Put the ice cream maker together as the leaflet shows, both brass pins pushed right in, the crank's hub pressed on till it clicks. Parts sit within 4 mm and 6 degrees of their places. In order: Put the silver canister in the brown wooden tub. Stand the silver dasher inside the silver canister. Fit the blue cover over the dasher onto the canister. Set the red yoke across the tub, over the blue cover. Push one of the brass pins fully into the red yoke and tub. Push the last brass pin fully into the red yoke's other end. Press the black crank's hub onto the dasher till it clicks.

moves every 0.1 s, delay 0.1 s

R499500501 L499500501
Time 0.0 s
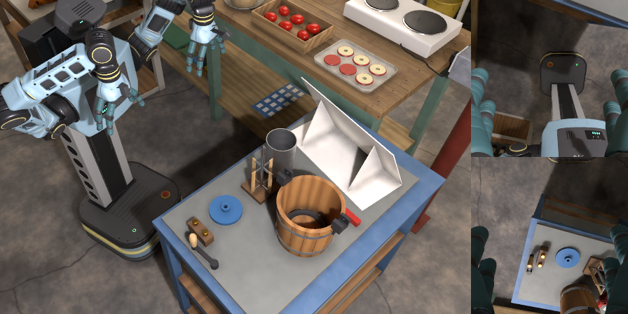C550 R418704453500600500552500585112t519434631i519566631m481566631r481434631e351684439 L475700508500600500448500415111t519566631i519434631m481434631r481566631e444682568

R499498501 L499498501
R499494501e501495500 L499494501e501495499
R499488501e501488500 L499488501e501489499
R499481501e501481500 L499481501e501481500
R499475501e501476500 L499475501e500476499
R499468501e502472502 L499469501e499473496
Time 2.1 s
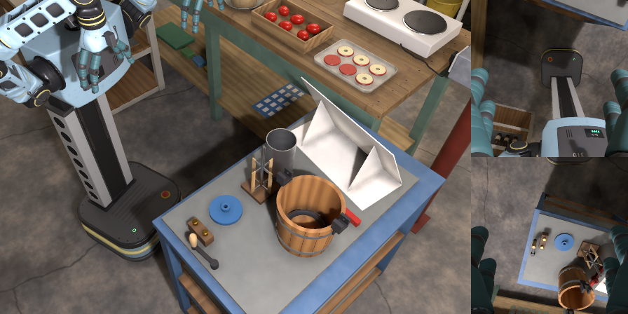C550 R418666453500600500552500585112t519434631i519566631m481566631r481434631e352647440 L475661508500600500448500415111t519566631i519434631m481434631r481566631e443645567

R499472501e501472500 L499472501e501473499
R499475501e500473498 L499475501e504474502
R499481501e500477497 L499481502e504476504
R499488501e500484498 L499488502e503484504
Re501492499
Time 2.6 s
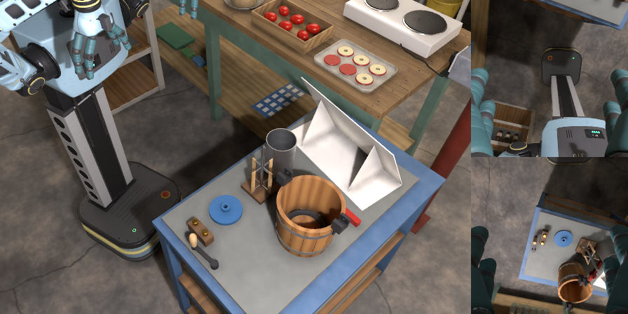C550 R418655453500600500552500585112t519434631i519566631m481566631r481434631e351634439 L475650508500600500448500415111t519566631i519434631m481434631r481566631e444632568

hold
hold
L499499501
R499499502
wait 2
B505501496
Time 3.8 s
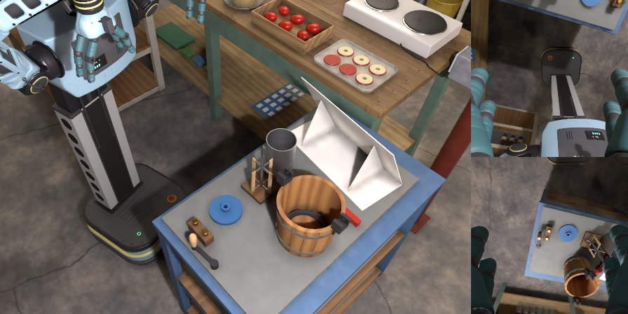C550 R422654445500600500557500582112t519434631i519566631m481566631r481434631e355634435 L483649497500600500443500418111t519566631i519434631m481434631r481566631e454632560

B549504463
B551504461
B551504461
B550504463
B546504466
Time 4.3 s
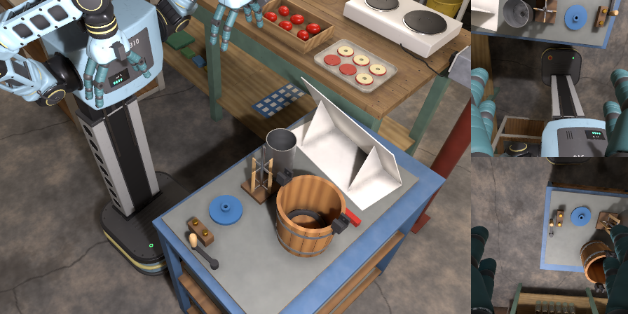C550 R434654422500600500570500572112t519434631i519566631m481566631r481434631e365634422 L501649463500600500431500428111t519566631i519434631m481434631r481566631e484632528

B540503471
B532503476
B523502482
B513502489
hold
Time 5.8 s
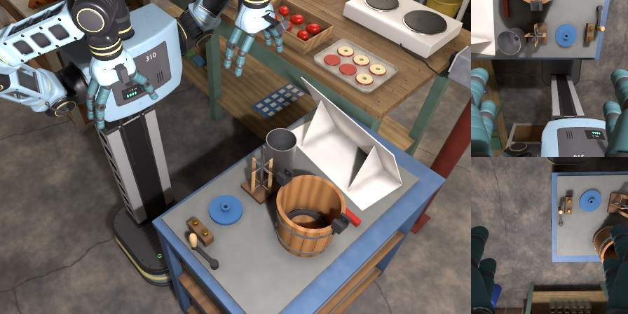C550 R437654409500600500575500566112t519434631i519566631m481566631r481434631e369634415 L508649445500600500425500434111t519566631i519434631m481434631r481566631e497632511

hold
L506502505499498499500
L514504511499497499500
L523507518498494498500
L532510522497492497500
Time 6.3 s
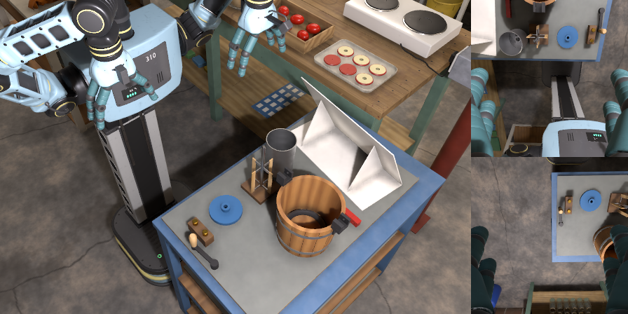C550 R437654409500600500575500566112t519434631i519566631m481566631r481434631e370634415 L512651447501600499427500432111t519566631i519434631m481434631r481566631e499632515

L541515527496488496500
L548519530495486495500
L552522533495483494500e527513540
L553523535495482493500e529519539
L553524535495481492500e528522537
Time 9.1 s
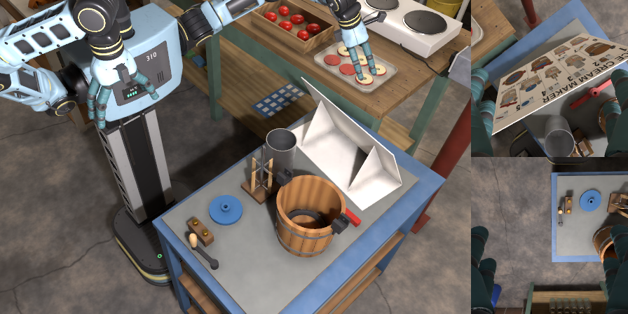C550 R438654409500600500575500566112t519434631i519566631m481566631r481434631e370634415 L588688493542591503507500400111t519566631i519434631m481434631r481566631e526661553

hold
L498498501
hold
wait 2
L492504499
L485509497
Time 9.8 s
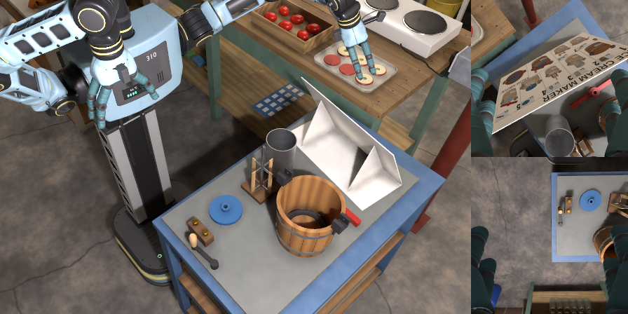C550 R438654409500600500575500566112t519434631i519566631m481566631r481434631e370634415 L587688493542591503507500400111t519566631i519434631m481434631r481566631e526662554

L477516495500499501500
L471523494500499502500
L464532492500498503500
L460539491499498504500
L457544491499497505500
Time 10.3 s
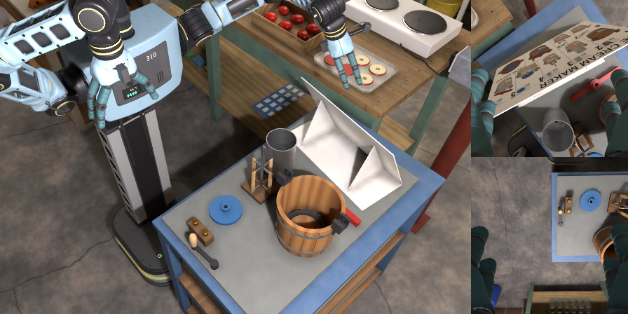C550 R438654409500600500575500566112t519434631i519566631m481566631r481434631e370634415 L577697490541591504508500400111t519566631i519434631m481434631r481566631e526665556

L456547491499497505500
L455549491500497505500
L455550491500496505500
L456551491500496505500e505514497
L457552491499496505500e506516495
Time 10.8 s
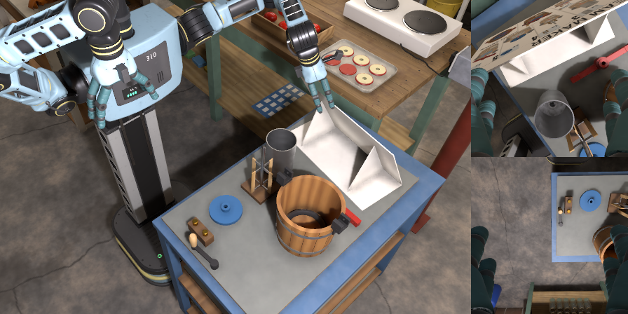C550 R438654409500600500575500566112t519434631i519566631m481566631r481434631e370634415 L558719486535594505513500401111t519566631i519434631m481434631r481566631e527671559

L458552491499497505500
L458551491499497505500
L460550492499497505500
L463548492499497505500e507513487
L469544494499498504500e506511487
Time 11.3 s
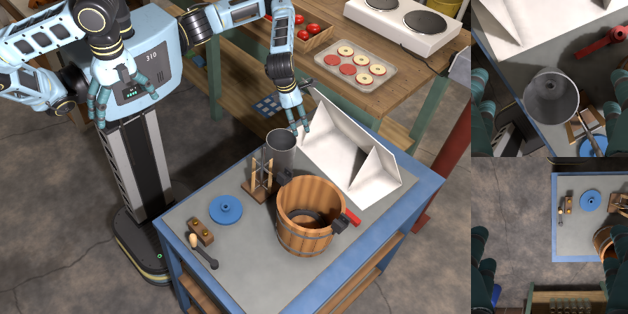C550 R438654409500600500575500566112t519434631i519566631m481566631r481434631e370634415 L543738482529595506518500402111t519566631i519434631m481434631r481566631e529675556

L476539495499499503500
L484531497499499502500
L489523499
L494514500
L497507501499500501500
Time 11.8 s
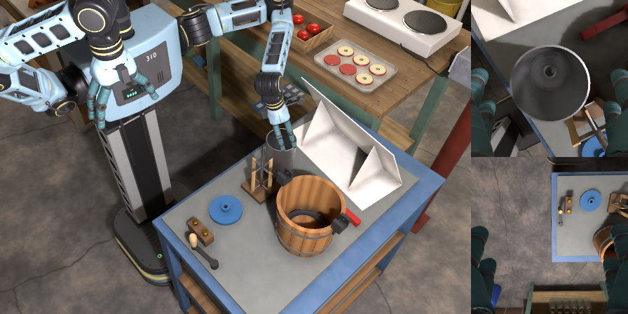C550 R438654409500600500575500566112t519434631i519566631m481566631r481434631e370634415 L536752481526596506520500402111t519566631i519434631m481434631r481566631e531679551

hold
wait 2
L499499500
hold
L499503500
L499510500
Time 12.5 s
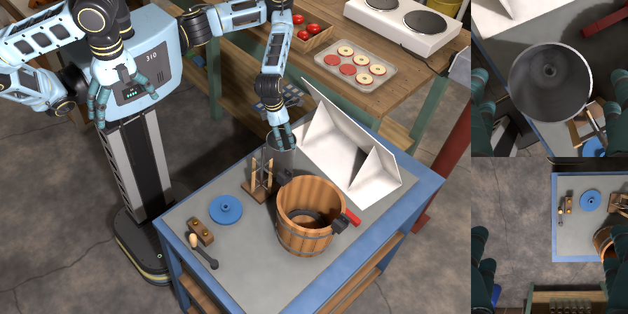C550 R438654409500600500575500566112t519434631i519566631m481566631r481434631e370634415 L535753480525597505520500402111t519566631i519434631m481434631r481566631e531680551

L500518500
L500523500e502511492
L499523500e502511492
L499521500500499500500e502510492
L499515500
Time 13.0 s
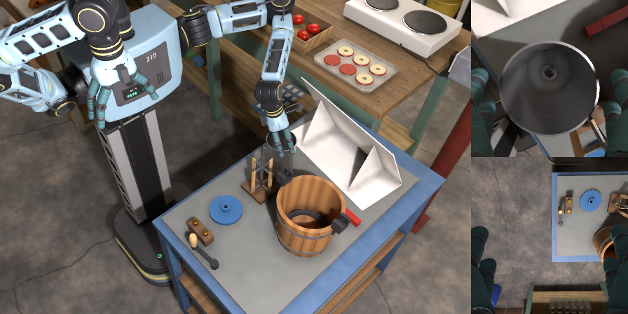C550 R438654409500600500575500566112t519434631i519566631m481566631r481434631e370634415 L535760480525597505520500402111t519566631i519434631m481434631r481566631e532682549

L499509501
hold
hold
hold
hold
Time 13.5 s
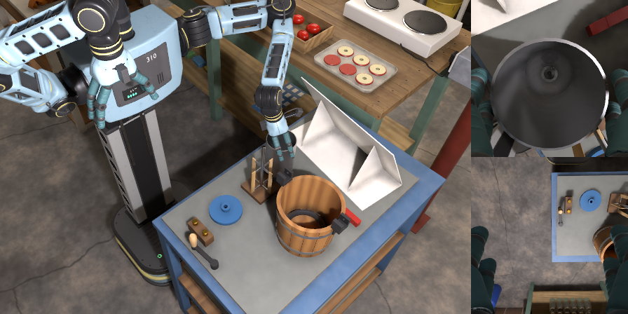C550 R438654409500600500575500566112t519434631i519566631m481566631r481434631e370634415 L536764480525597505521500402111t519566631i519434631m481434631r481566631e532684548

hold
hold
L500500500
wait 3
Lt500494500i500506500m500506500r500494500
Lt500488500i500512500m500512500r500488500
Lt500488500i500512500m500512500r500488500
Lt500492500
Lt500498501i500505502m500505502r500496502
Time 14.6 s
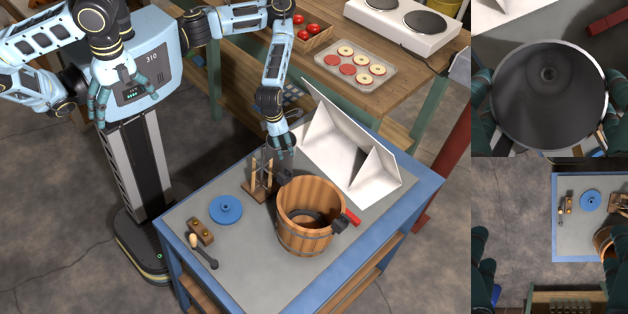C550 R438654409500600500575500566112t519434631i519566631m481566631r481434631e370634415 L536765480525597505521500402096t519555631i519443631m481443631r481556631e532684548

Lt500492502i500515503m500515503r500486503
Lt500485502i500525503m500525503r500476503
Lt500485502
L499498501
L499491501
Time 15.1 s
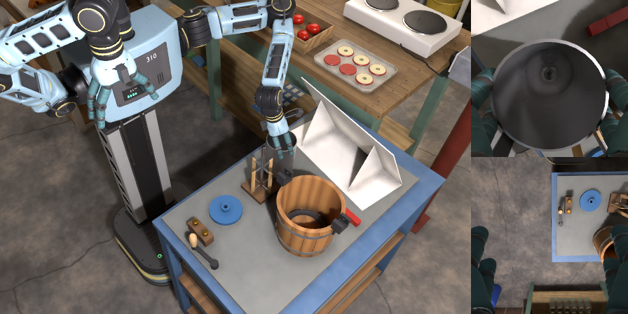C550 R438654409500600500575500566112t519434631i519566631m481566631r481434631e370634415 L536764480525597505521500402093t519554632i519445632m481445632r481555632e532684548

L499482501500501499500
L499469500500503499500
L500459500500507500500
L505447498500511500500
L510440495500514500500
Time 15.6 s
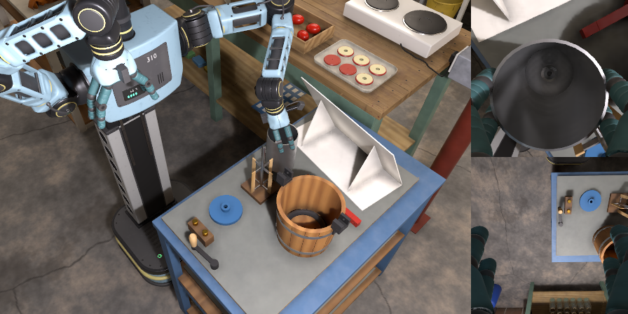C550 R438654409500600500575500566112t519434631i519566631m481566631r481434631e370634415 L537752480525597504514500401093t519554632i519445632m481445632r481555632e531682552

L516437489500517500500
L521437483500519500500e499482495
L525441475500520499500e500477485
L527446467500521499500e502477476
L527452459500522499500e502478468
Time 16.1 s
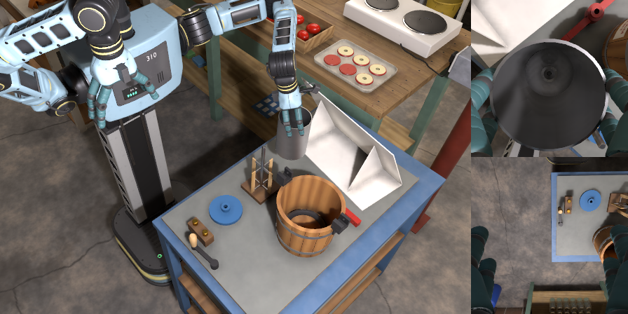C550 R438654409500600500575500566112t519434631i519566631m481566631r481434631e370634415 L546728472525597497488500401093t519554632i519445632m481445632r481554632e531674550

L526457452500523499500
L523463446500523499500
L520468442499523499500
L516474438499523499500
L512479435499522499500
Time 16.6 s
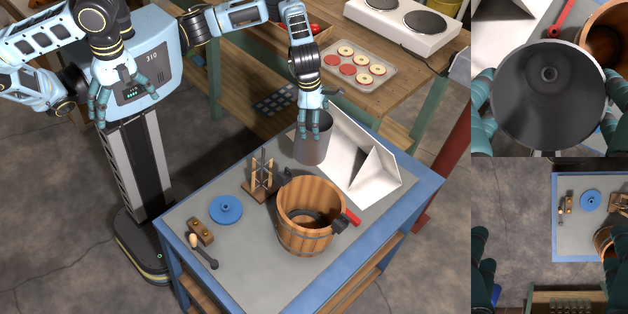C550 R438654409500600500575500566112t519434631i519566631m481566631r481434631e370634415 L556714450523597490457501410093t519554632i519445632m481445632r481555632e531667532

L506484433499522499500
L500489433499521499500
L494495436499519499500
L488502442499517499500
L485510452499514499500
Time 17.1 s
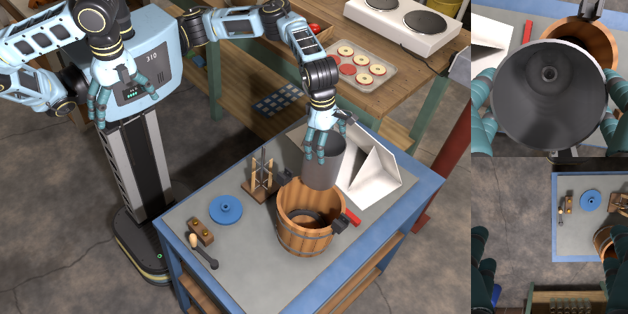C550 R438654409500600500575500566112t519434631i519566631m481566631r481434631e369634415 L557710426519597484435501424093t519554632i519445632m481445632r481554632e526667510

L484518464499511499500
L487529478499508499500
L491539489499505499500
L495548496
L497554500
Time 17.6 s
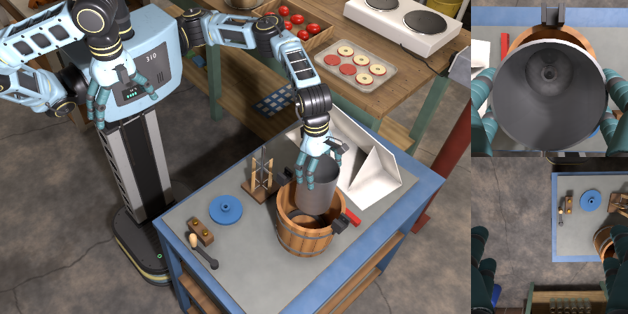C550 R438654409500600500575500566112t519434631i519566631m481566631r481434631e369634415 L552720413518597481425501434093t519554632i519445632m481445632r481555632e521672498

L498556501499501500500e505521500
L498556502
L498551502
L499545502
L499536502
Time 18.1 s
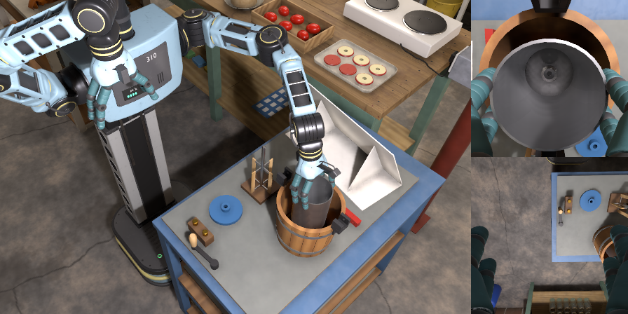C550 R438654409500600500575500566112t519434631i519566631m481566631r481434631e369634415 L552745413517597481424500435093t519554632i519445632m481445632r481554632e524682498

L499526502500500500500
L499515502
hold
hold
hold
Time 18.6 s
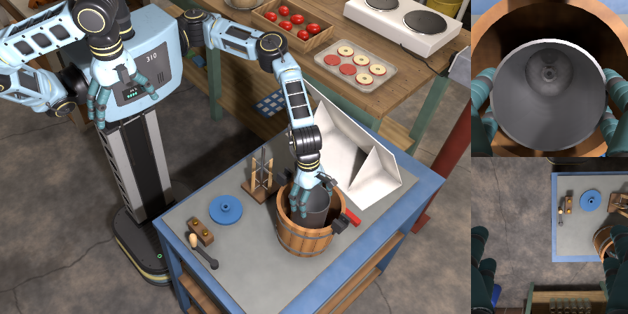C550 R438654409500600500575500566112t519434631i519566631m481566631r481434631e369634415 L552752413517597481424500435093t519554632i519445632m481445632r481554632e524685498

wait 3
L498498502
hold
hold
L499498502
hold
hold
L499504501
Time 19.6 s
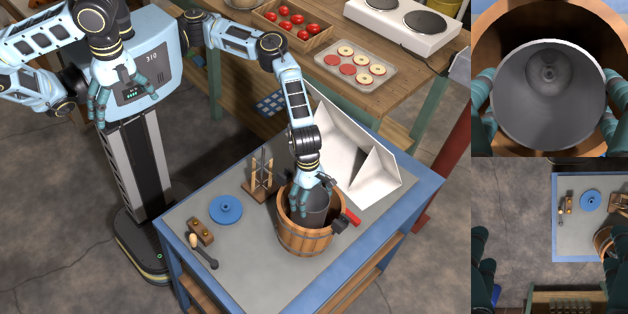C550 R438654409500600500575500566112t519434631i519566631m481566631r481434631e369634415 L552752414517597481424500435093t519554632i519445632m481445632r481554632e524685498

L499509501
L499513501500500501500
L499514502
L499513502
L499511501
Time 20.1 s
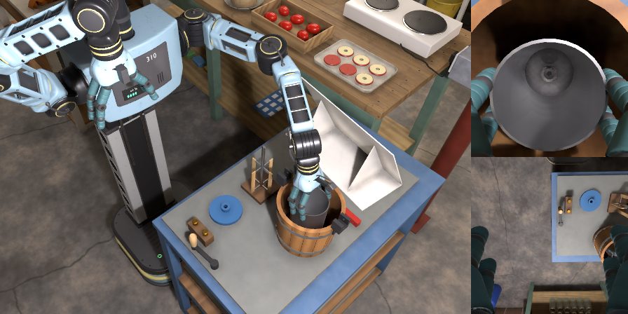C550 R438654409500600500575500566112t519434631i519566631m481566631r481434631e369634415 L552757414516597481424500434093t519554632i519445632m481445632r481554632e523687497

L499507501
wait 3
L499500502t500493501i500512502m500512502r500489502
Lt500499500i500499500m500499500r500499500
Lt500502500i500498500m500498500r500502500
Lt500504500i500496500m500496500r500504500
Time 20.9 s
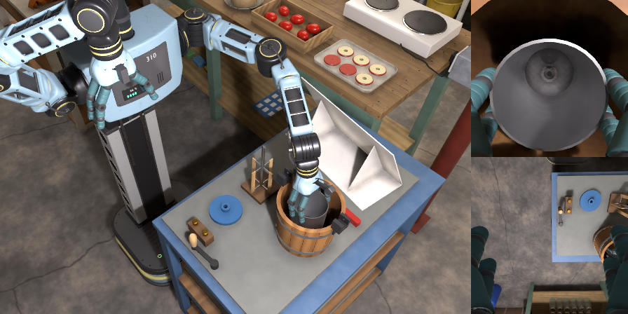C550 R438654409500600500575500566112t519434631i519566631m481566631r481434631e369634415 L552759413516597481424500435095t519555631i519444632m481444632r481555632e523689497

Lt500510500i500493500m500493500r500508500
Lt500510500i500492500m500492500r500509500
L499499501r500506499
Lt500502499m500497499
Lt500499500
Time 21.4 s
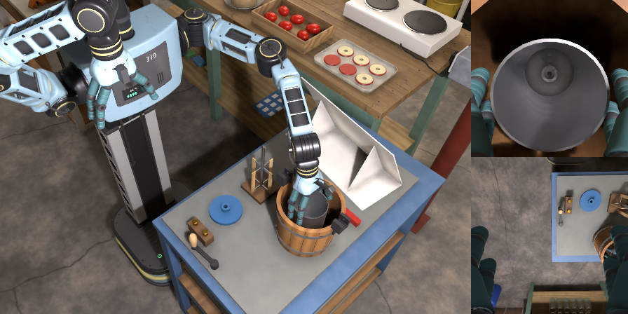C550 R438654409500600500575500566112t519434631i519566631m481566631r481434631e369634415 L552759414516597481424500434111t519567631i519434632m481434632r481565632e523689497

hold
Lr500501500
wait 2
L499491501t500488500i500512499m500512500r500488500
L499483501
L499476501t500489499i500510499m500512500
L499474502t500490499i500510499m500511499r500490499
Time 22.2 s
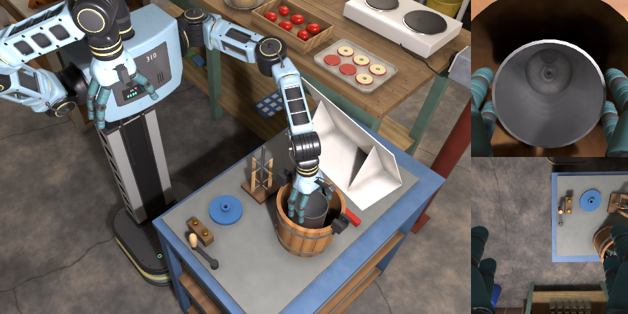C550 R438654409500600500575500566112t519434631i519566631m481566631r481434631e369634415 L552756413516597481424500434096t519555632i519443631m481443631r481557632e523687497

L497476504t500499500i500503501m500504501r500497501
L494479508500499499500t500495501i500511502m500513502r500488502
L488482515500497499500t500491501i500514501m500514501r500486501
L482483523499496499500t500489500i500515500m500515500r500485500
L474482533499495499500t500493500i500503499m500504499r500497499
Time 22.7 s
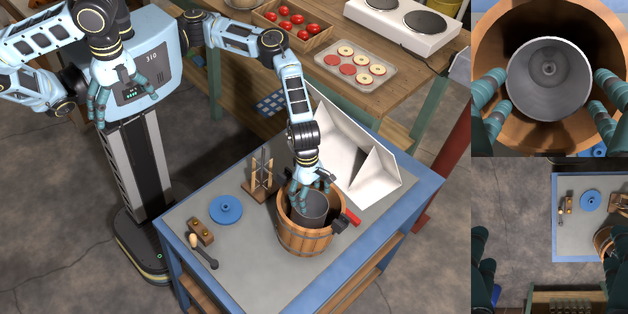C550 R438654409500600500575500566112t519434631i519566631m481566631r481434631e369634415 L550748415517597481425500434077t519547632i519454633m481455632r481546633e525683500

L468482542499494499500t500490499i500508499m500510499r500492499
L462482548499492499500t500489499i500510499m500511499r500490499e512479545
L459483552498491498500t500489499m500511499
L457484554498490498500t500488500i500512500m500512500r500488500
L456486554499490498500t500497500i500503499m500503499r500496499
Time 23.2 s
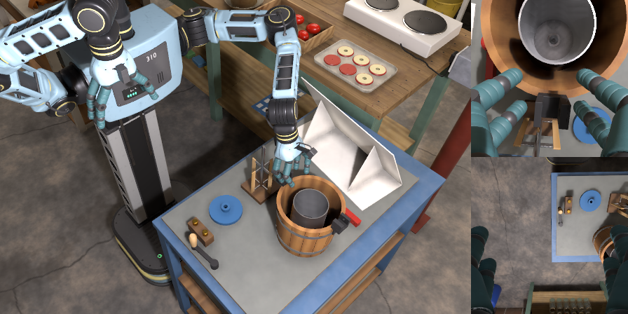C550 R438654409500600500575500566112t519434631i519566631m481566631r481434631e370634415 L536740433522595480433500426044t519530631i519469631m481471631r481531631e531674522

L457489553499491499500t500493498i500513497m500512497r500487497
L459493551499491499500t500496500i500505500m500504500r500495500
L464496545499493499500r500496501
L469500538500494499500t500501501i500500501r500500501e500498520
L477505528t500494498i500511497m500510497r500489497e500499513
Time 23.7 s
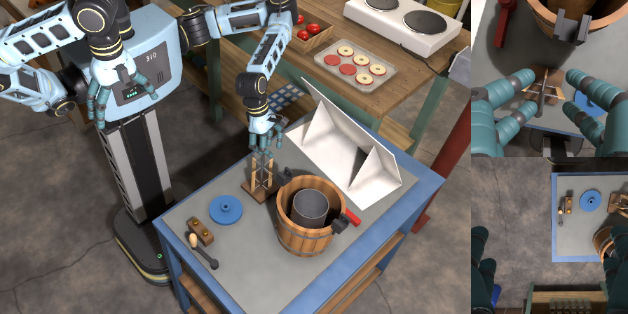C550 R438654409500600500575500566112t519434631i519566631m481566631r481434631e370634415 L521737452527594480441499419027t519522631i519478631m481479630r481522631e532672534

L483508520501497500500t499500500i500501500m500500501r500499500
L490507512t500494499i500508498m500508498r500491498
Lt500501501i500496501m500495501r500504501
Lt500501501i500496501m500496501
hold
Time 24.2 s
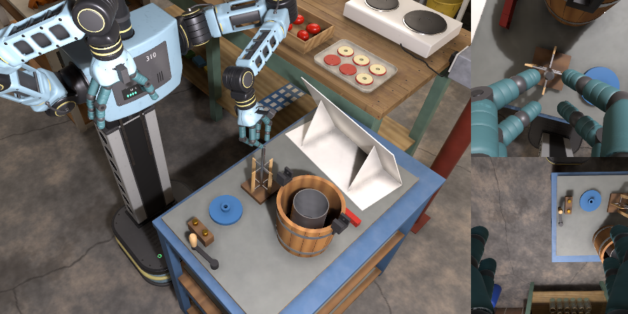C550 R438654409500600500575500566112t519434631i519566631m481566631r481434631e370634415 L515739460528594481444500417020t519519630i519483630m481483630r481517630e532672537

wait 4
L499500500
hold
hold
L500505500
L500510500
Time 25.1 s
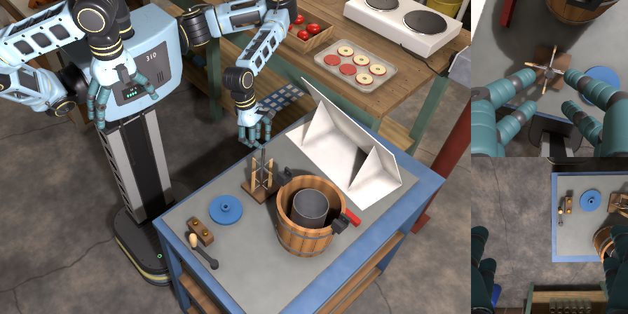C550 R438654409500600500575500566112t519434631i519566631m481566631r481434631e370634415 L515739460528594481444500417025t518521631i519479631m481479631r481520631e532672537

L500515500500499499500
L499517501
L499517501
L499514501499500500500
hold
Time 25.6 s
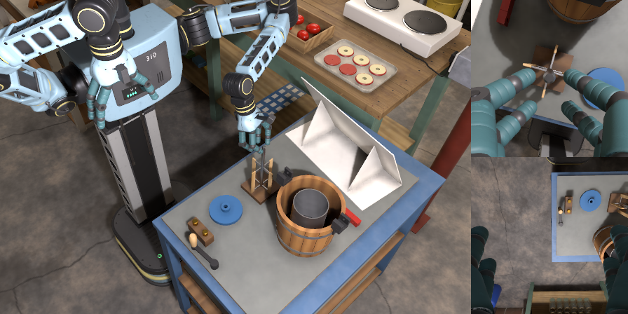C550 R438654409500600500575500566112t519434631i519566631m481566631r481434631e370634415 L515745459529594482445501416025t518521631i519479631m481479631r481520631e533674536

L499504501
hold
hold
hold
Lt500495500i500505500m500505500r500496500
hold
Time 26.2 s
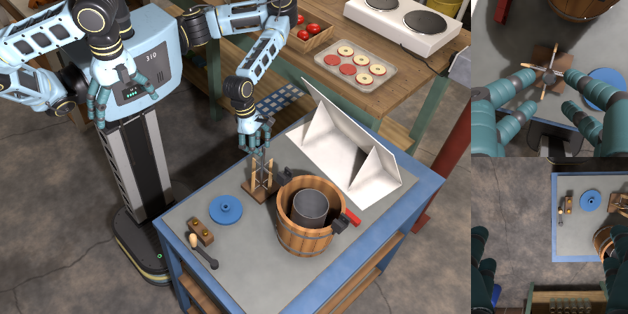C550 R438654409500600500575500566112t519434631i519566631m481566631r481434631e370634415 L515747459529594481445500416025t518521631i519479631m481479631r481520631e533676536

Lt500495500m500505500r500496500
Lt500495500i500505500m500505500r500496500
Lt500495500i500504500m500505500r500496500
Lt500495500i500505500m500505500r500496500
Lt500495500i500505500m500505500r500496500
